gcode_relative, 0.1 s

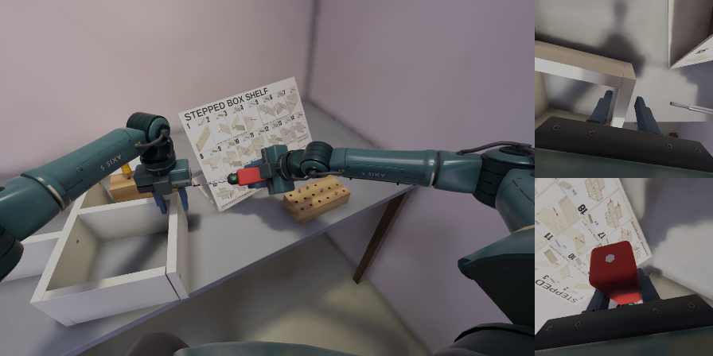R 581 -177 139, 65 49 -59, -71 9 -70, 42. L 571 28 116, -6 2 -100, -14 -99 -1, 40. Base. Head -22 42. Camera 107 -31 577, 69 -28 -67, -37 -93 0

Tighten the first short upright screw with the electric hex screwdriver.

T1 G91 G1 X0.0 Y0.0 Z0.0 A0.0 B0.0 C0.0 S31.8
T2 G91 G1 X0.1 Y0.0 Z16.1
